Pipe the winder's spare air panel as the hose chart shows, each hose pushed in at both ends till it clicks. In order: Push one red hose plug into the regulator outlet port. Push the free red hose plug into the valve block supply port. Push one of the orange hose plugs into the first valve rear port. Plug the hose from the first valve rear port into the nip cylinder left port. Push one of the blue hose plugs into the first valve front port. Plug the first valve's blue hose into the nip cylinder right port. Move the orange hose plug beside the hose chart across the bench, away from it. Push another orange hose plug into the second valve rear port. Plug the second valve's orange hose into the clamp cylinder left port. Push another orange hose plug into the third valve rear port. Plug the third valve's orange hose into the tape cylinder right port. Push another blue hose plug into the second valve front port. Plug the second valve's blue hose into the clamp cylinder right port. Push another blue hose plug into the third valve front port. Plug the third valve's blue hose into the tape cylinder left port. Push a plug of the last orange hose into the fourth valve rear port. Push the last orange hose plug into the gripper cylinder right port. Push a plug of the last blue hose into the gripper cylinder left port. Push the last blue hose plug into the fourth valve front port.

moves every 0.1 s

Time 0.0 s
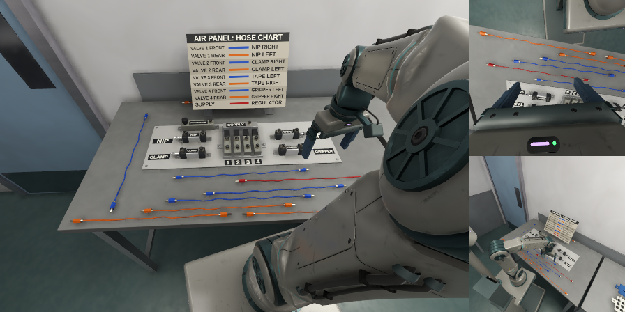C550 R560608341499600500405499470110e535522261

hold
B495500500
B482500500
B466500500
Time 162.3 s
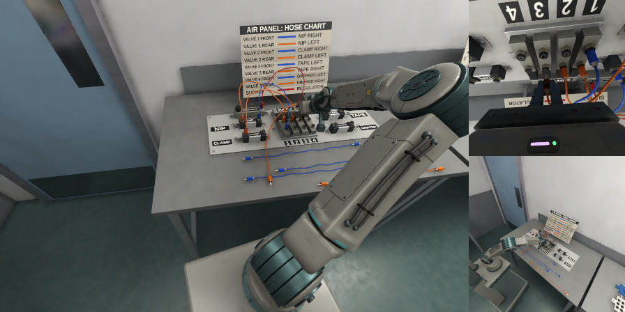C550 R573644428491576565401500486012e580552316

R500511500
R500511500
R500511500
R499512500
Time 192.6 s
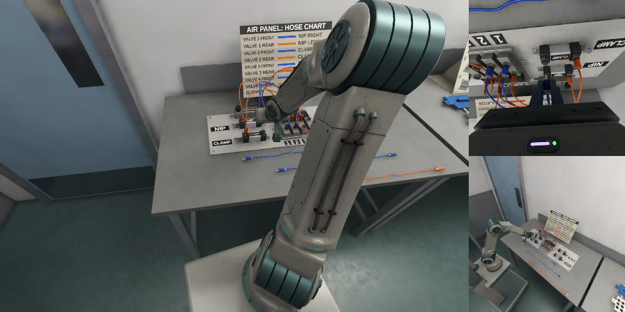C550 R529640408491578562401500486013e540530311

hold
R501502500
hold
hold
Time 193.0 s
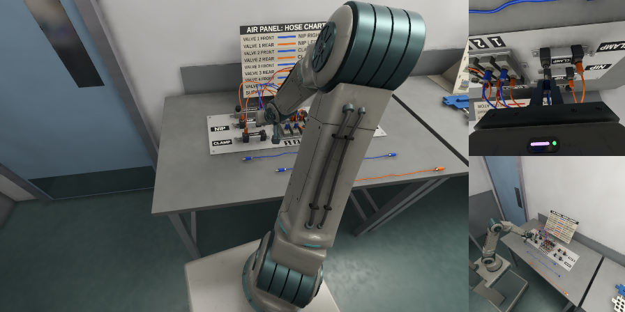C550 R529642409491578562401500486013e539531313

hold
hold
R500507499
R500513498
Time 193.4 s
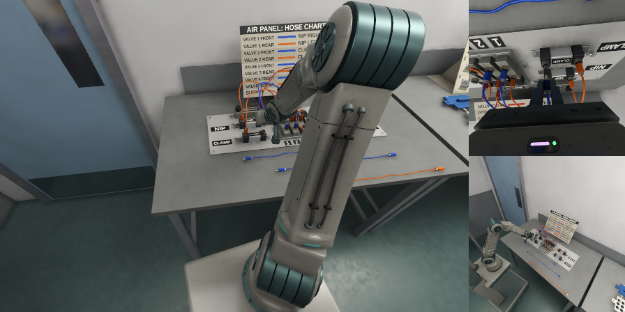C550 R529643408491578562401500486013e539532314

R500515499
R500513499
R500511499
R500510500
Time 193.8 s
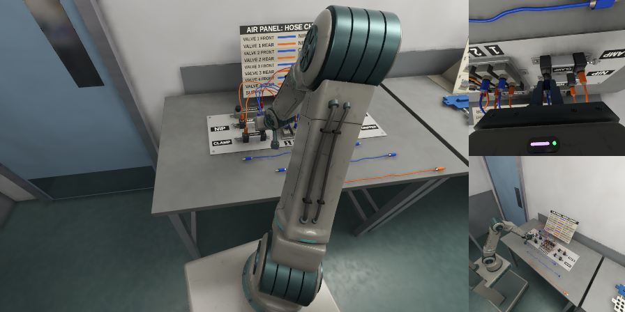C550 R529648408491578562401500486013e536533317

R500511500
R500514500
R499515500e494506511
R500518500e493507513
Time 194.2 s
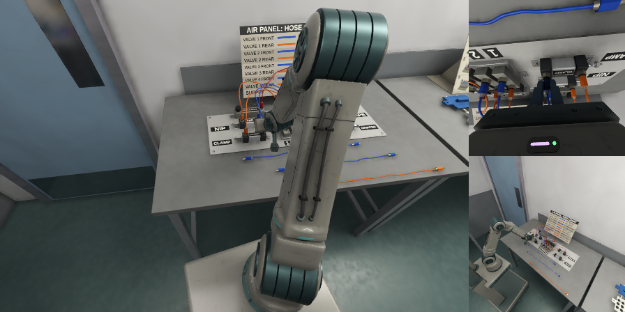C550 R530651409491577564401500486013e534534321

R500516500
hold
hold
R499507500
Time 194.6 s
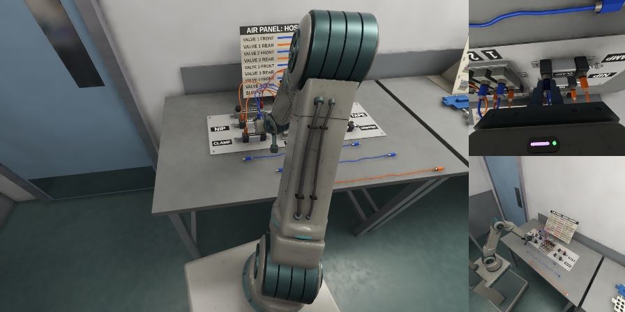C550 R530651409491576564401500486013e533535322

R499500500
R500498500
hold
hold
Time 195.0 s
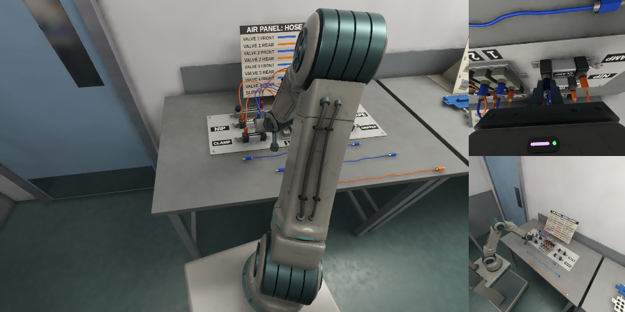C550 R530651408491578562401500486013e534534320

hold
R499498499500500500511
hold
R500499499
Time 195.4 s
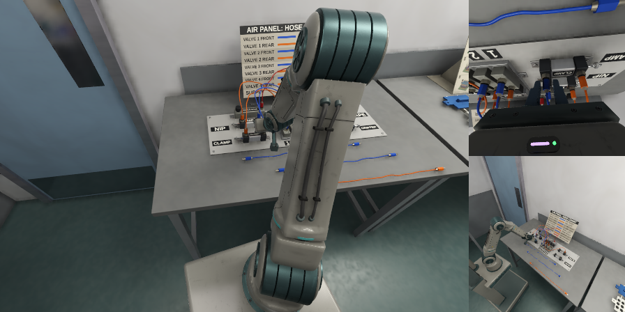C550 R529650408491578562401500486024e534534319

hold
hold
hold
R501489491500500500506
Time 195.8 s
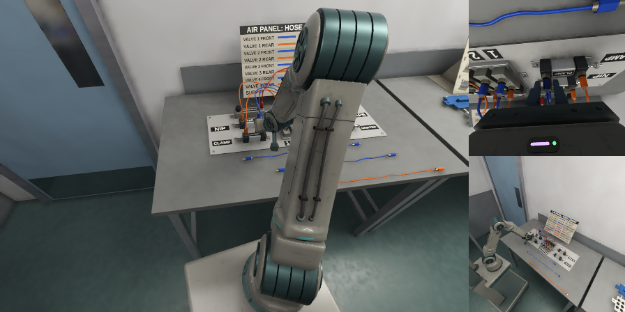C550 R530650408491578562401500486024e534534319

R502478482
R503474475
R503479474
R503482475
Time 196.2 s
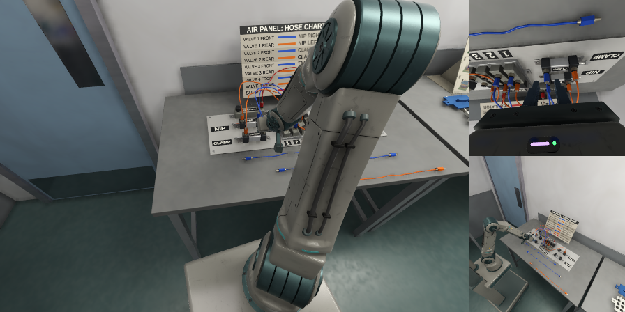C550 R531641398492578562401500486030e537528307

R504483476498502501500
R504488478492508500500
R505492481487513499500
R504495481483516500500
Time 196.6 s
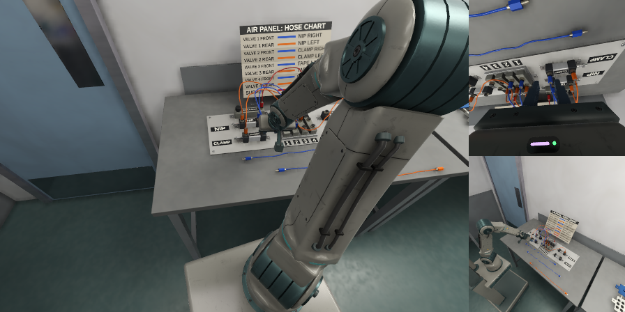C550 R533636389499585553400500498030e541525296

R506496480480519501500
R507497480477522503500
R506498481476524505500
R507499482476524507500
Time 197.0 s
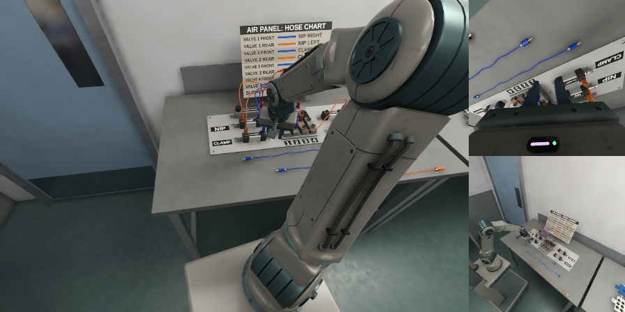C550 R535635381506597523404499529030e544526297

R508500483476524508500
R509501484477524510500
R509501484479524512500
R509502484480523514500
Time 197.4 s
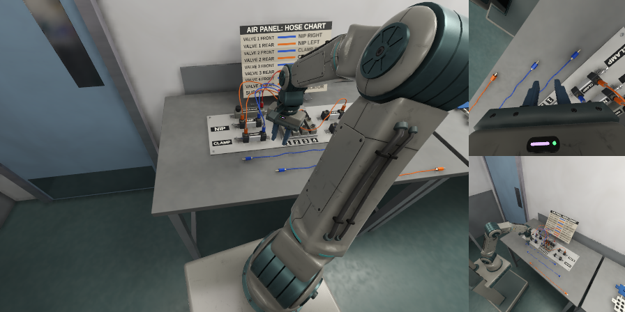C550 R538634374493599491419500559030e551530304

R508504484481523516500
R508508485482524517500
R508511486484524518500
R507514487486524520500e538521506
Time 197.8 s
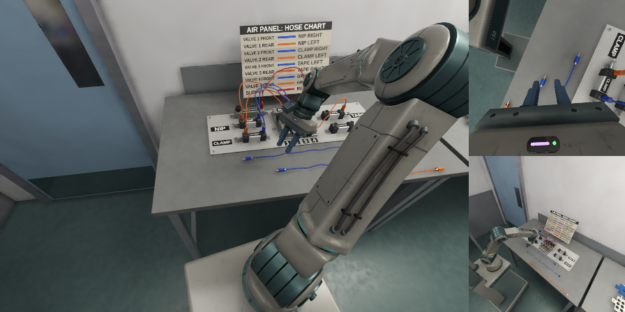C550 R542638369464590475443500582030e563537309

R506518489488523521500e542524502
R504521490489523522500
R503525491491523522500
R502528494494520520500
